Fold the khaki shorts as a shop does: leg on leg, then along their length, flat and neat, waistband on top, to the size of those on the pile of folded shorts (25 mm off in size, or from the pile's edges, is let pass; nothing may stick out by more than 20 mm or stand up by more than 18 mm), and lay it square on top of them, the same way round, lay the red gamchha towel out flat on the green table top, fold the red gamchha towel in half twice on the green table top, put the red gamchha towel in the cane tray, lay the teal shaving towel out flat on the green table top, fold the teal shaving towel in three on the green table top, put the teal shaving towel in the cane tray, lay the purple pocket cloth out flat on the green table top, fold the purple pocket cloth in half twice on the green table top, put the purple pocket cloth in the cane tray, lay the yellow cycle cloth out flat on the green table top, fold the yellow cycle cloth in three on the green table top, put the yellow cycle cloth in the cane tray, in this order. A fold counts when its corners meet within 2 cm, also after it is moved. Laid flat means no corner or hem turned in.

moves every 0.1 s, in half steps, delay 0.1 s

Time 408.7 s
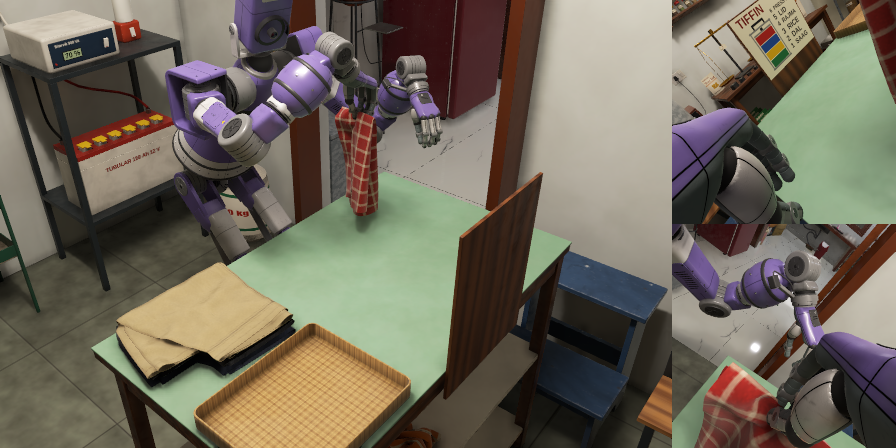C533 R509664637500600500566500575000t520543622i520558626m504553624r488549622e444658588 L557702674506598483468518593021t515471624i521436626m504436626r488435622e522719738

R521504543
R516504529
R509502515
hold
hold
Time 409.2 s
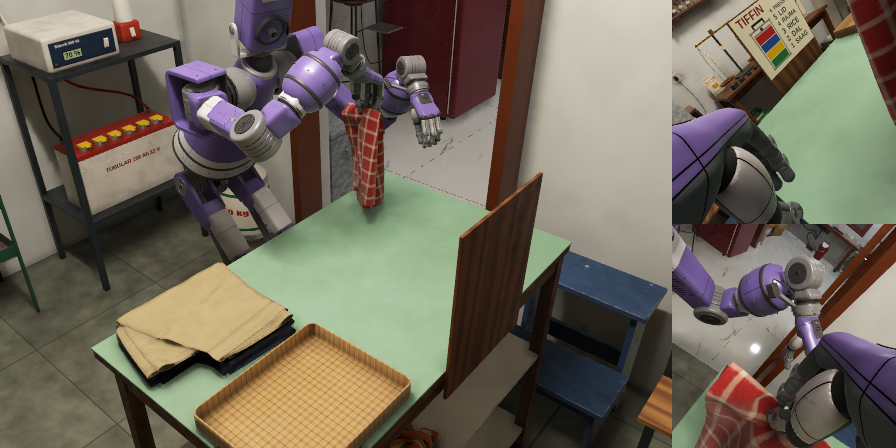C533 R513665644500600500566500575000t520543622i520558626m504553624r488549622e448658591 L557702674506598483468518593021t515471624i521436626m504436626r488435622e522719738

hold
R494504494e492498494
R487510487e483504489
R481514477e475514483
R476518471e467516480
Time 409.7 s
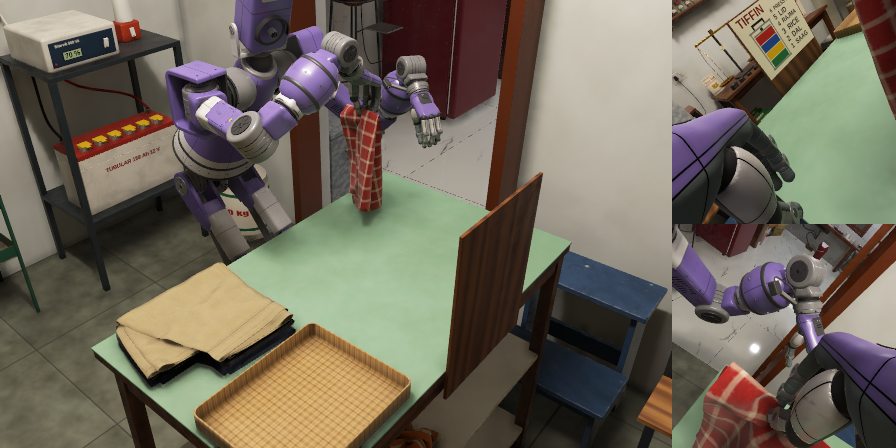C533 R511667641500600500566500575000t520543622i520558626m504553624r488549622e445659589 L557702674506598483468518593021t515471624i521436626m504436626r488435622e522719738

R472522470e465518480
R472522470
R472524470
R472522470
R472522470
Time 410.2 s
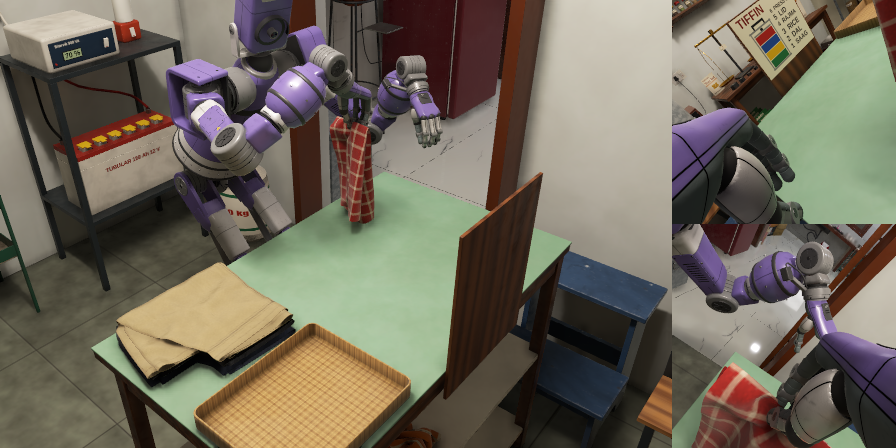C533 R503672634500600500566500575000t520543622i520558626m504553624r488549622e436664584 L557702674506598483468518593021t515471624i521436626m504436626r488435622e522719738

R472522468
R472522468
R472522468
R472522470
R474522469
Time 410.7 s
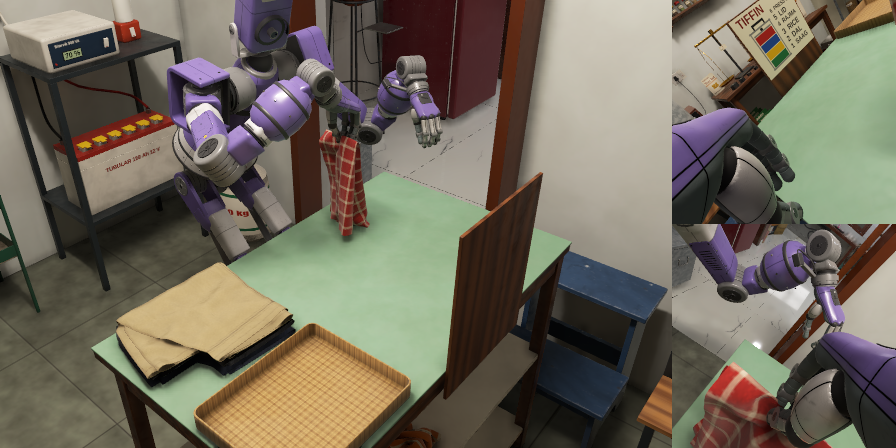C533 R496678625500600500566500575000t520543622i520558626m504553624r488549622e426669581 L557702674506598483468518593021t515471624i521436626m504436626r488435622e522719738

R474524471
R474524471
R476526471
R476526471
R476528473
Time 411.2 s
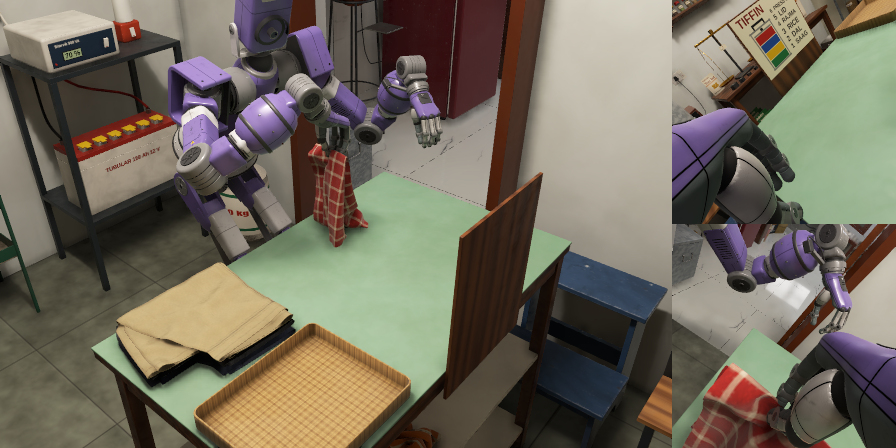C533 R490685618500600500566500575000t520543622i520558626m504553624r488549622e416673579 L557702674506598483468518593021t515471624i521436626m504436626r488435622e522719738

R478530473
R478532473e456508497
R478532475
R478532475
R478534475
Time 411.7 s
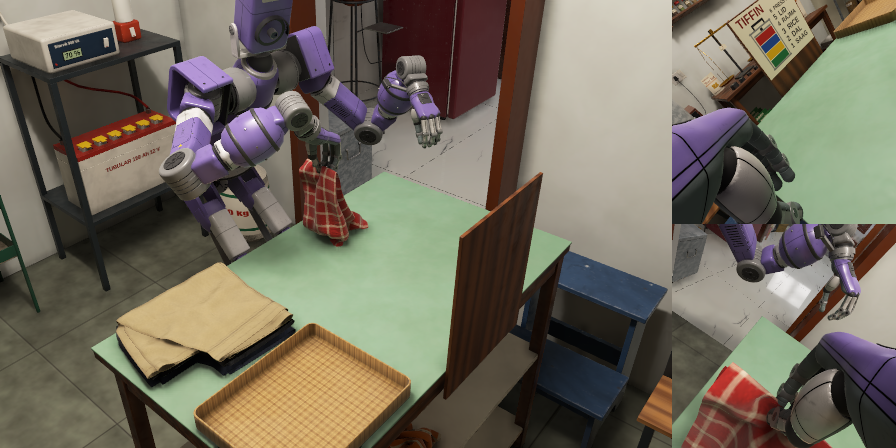C533 R484693611500600500566500575000t520543622i520558626m504553624r488549622e405676579 L557702674506598483468518593021t515471624i521436626m504436626r488435622e522719738

R480534475
R478536475
R478534475
R479534477
R478532475
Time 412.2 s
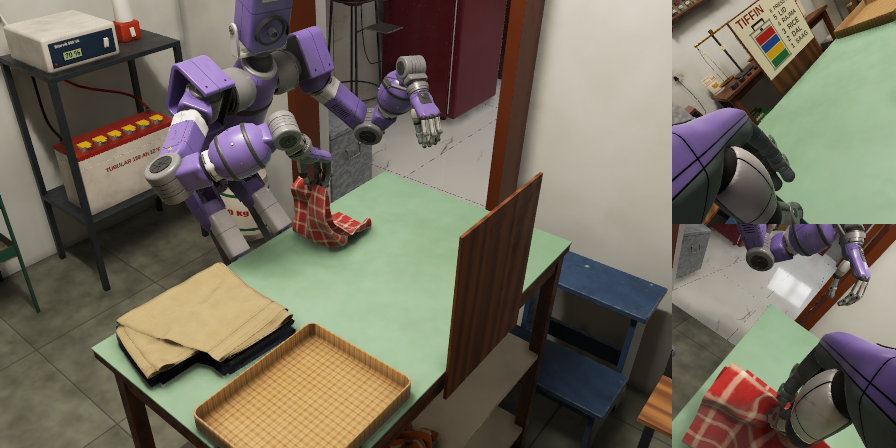C533 R478702605500600500566500575000t520543622i520558626m504553624r488549622e396679580 L557702674506598483468518593021t515471624i521436626m504436626r488435622e522719738

R478534475
R478532475
R478532475
R478532473
R478534473
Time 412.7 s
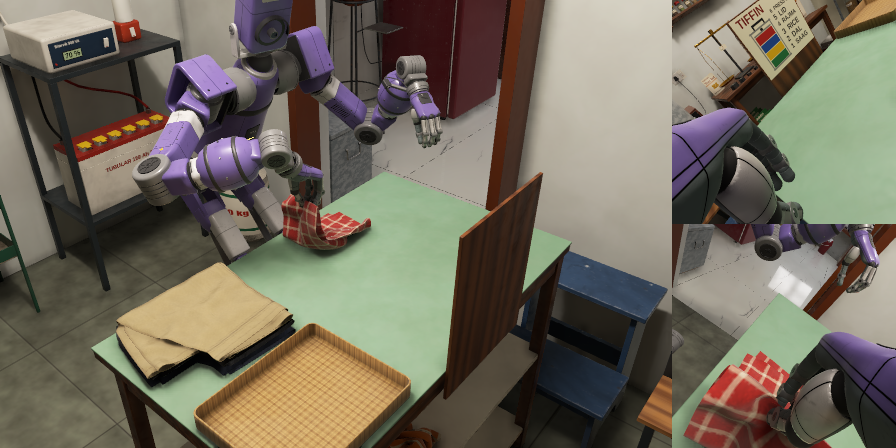C533 R472710599500600500566500575000t520543622i520558626m504553624r488549622e389680581 L557702674506598483468518593021t515471624i521436626m504436626r488435622e522719738

R478534475
R478534475
R478534475
R478534475
R478532475
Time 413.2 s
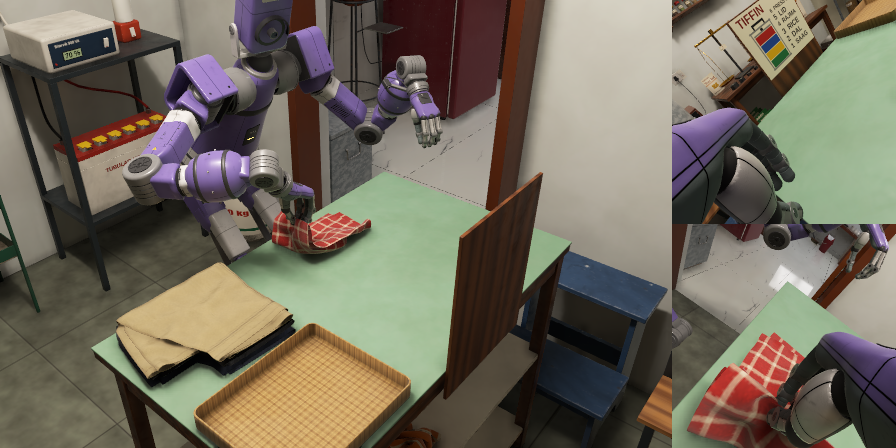C533 R467719592500600500566500575000t520543622i520558626m504553624r488549622e382681583 L557702674506598483468518593021t515471624i521436626m504436626r488435622e522719738

R476532473
R476530471
R476528473
R476526471
R476524471
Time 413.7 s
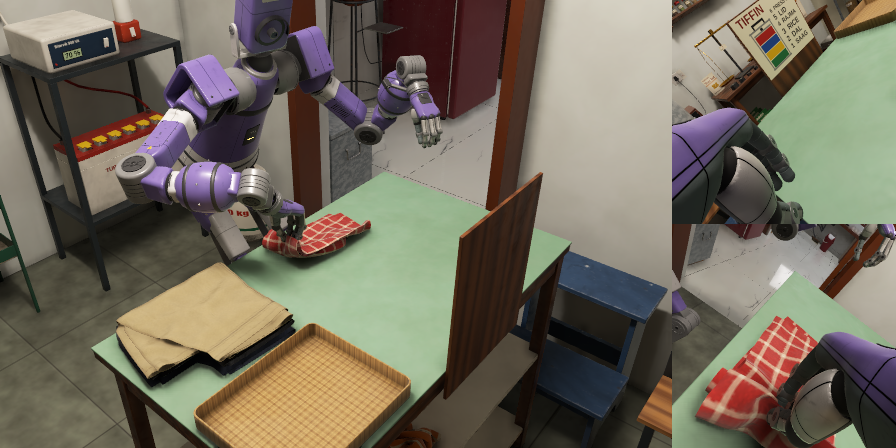C533 R461727585500600500566500575000t520543622i520558626m504553624r488549622e378680585 L557702674506598483468518593021t515471624i521436626m504436626r488435622e522719738

R474522471
R472520470
R472520468
R472518468
R476514473e492488500
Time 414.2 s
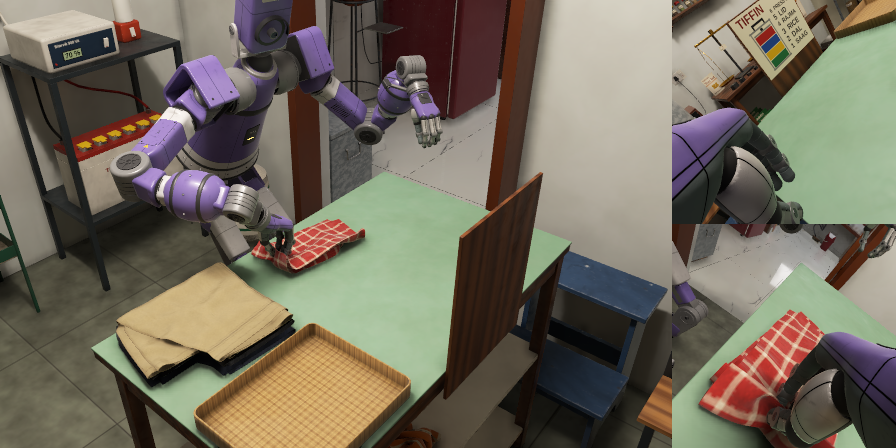C533 R454732577500600500566500575000t520543622i520558626m504553624r488549622e374680586 L557702674506598483468518593021t515471624i521436626m504436626r488435622e522719738

R483510479
R491504488
hold
hold
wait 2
L498498494500502500500
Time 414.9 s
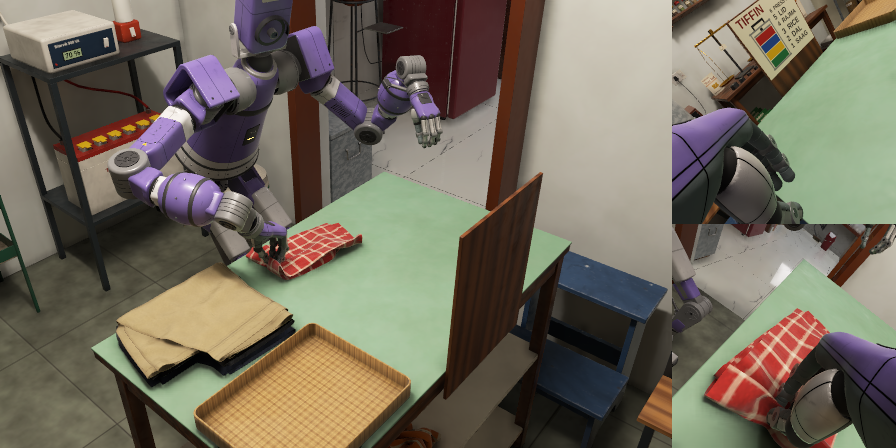C533 R451733575500600500566500575000t520543622i520558626m504553624r488549622e374678586 L557702674506598483468518593021t515471624i521436626m504436626r488435622e522719738

L493494484496506498500e502498500
L486490473492512498500e502496502
L480486463486516497500e504496502
L473480452482520497500e506496500
L464476442478524497500e506494500
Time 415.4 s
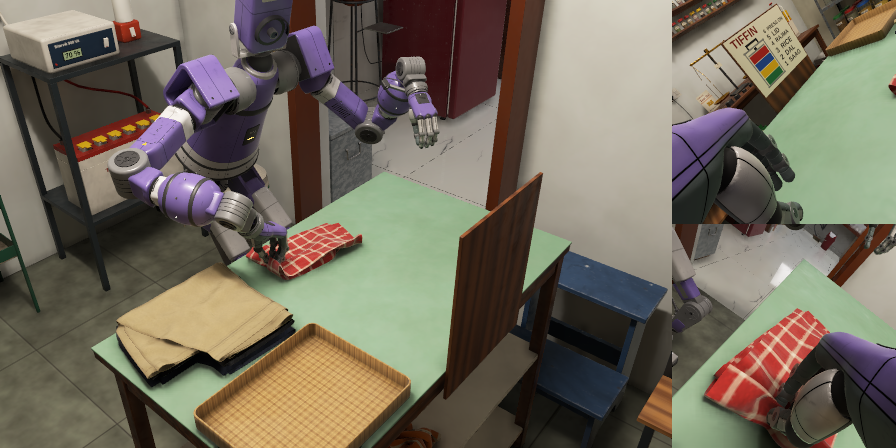C533 R451733575500600500566500575000t520543622i520558626m504553624r488549622e374678586 L552699666505596474479526594021t515471624i521436626m504436626r488435622e523718738

L454472437476528499500e506492500
L442468431472530502500e506494500
L432462432468532506500e508494500
L422458433465534510500e508492502
L416454435461536516500e508492504
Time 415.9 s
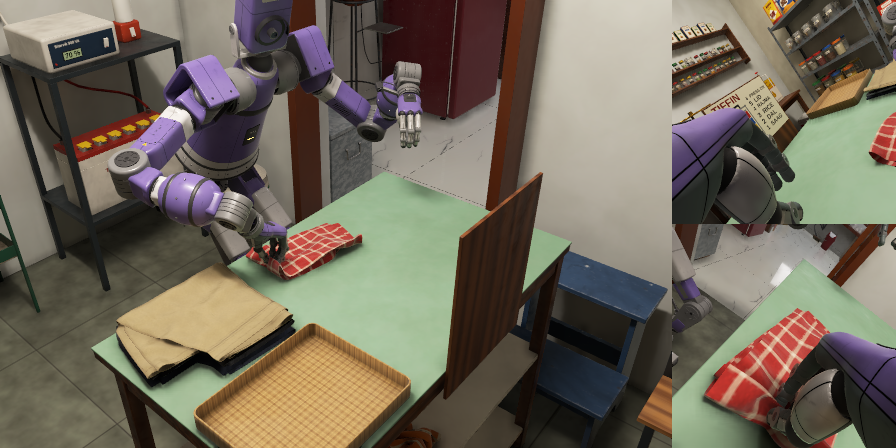C533 R451733575500600500566500575000t520543622i520558626m504553624r488549622e374678586 L536690648492587451503549587021t515471624i521436626m504436626r488435622e525716737

L410448441459534522500e508490502
L409444447460532528500e508490502
L409440455460530536500e508488502
L420440463463524544500e508490504
L432438468465520552500e508490504
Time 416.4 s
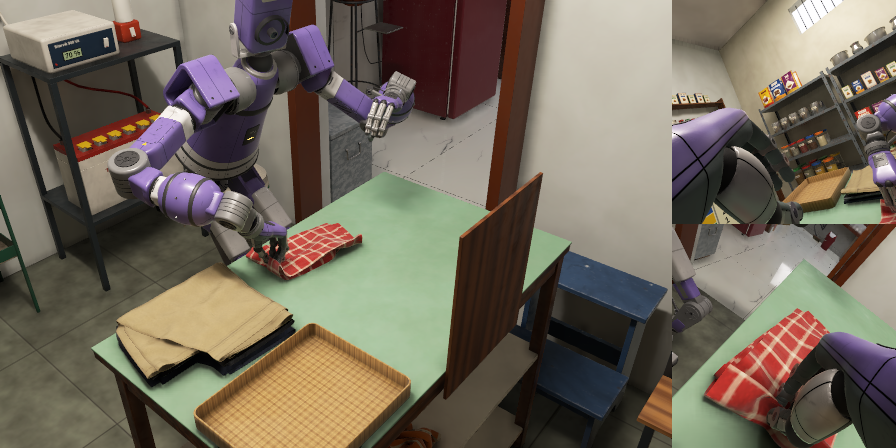C533 R451733575500600500566500575000t520543622i520558626m504553624r488549622e374678586 L512674634456559432506577563021t515471624i521436626m504436626r488435622e528712738

L452444473469512558500e508490504
L472454472478506563500e508488506
L492468468484498569500e508488506
L516486465494490572500e508488506
L536510462502480572500e508490508
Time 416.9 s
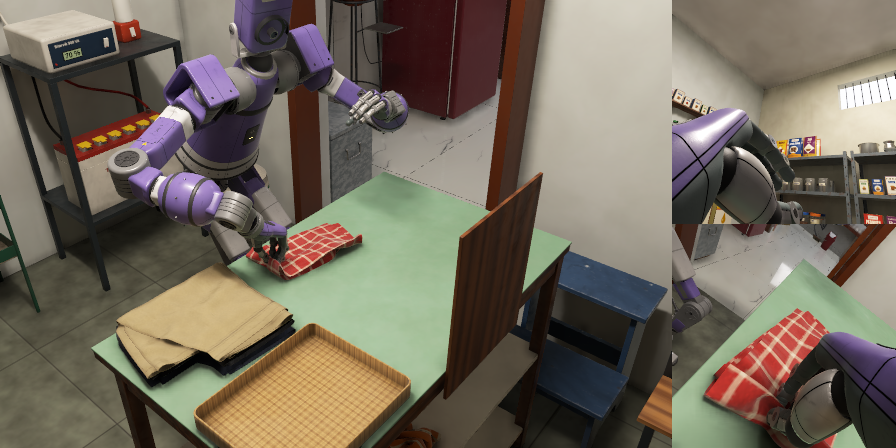C533 R451733575500600500566500575000t520543622i520558626m504553624r488549622e374678586 L505663626433513427461578550021t515471624i521436626m504436626r488435622e530709739

L552526459508472568500e510488503
L560534458514464559500e512486495
L562532458519460547500e515482483
L554530457524458535500e516480469
L540524458531460520500e517478457
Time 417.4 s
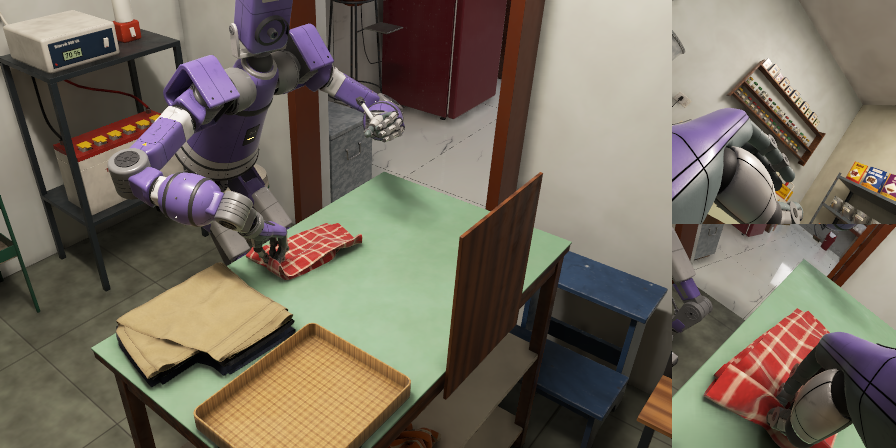C533 R451733575500600500566500575000t520543622i520558626m504553624r488549622e374678586 L520669615457496410417542537021t515471624i521436626m504436626r488435622e534705736

L524528461541464510500e519476449
L506542466552474503500e519472445
L488556475560482498500e517470445
L473564488566492492500e515468449
L464568502569500488500e513466451
